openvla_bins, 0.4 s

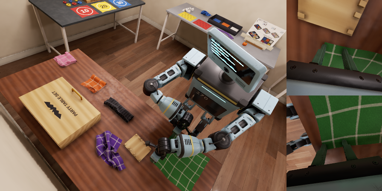R 232 278 1130, -19 61 77, -63 52 -57, 44. L 75 400 992, -19 62 76, 63 -52 58, 44. Base. Camera 1005, 19 -62 -76

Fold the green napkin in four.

127 128 127 127 128 128 96 129 127 129 128 128 128 96 128 128 128
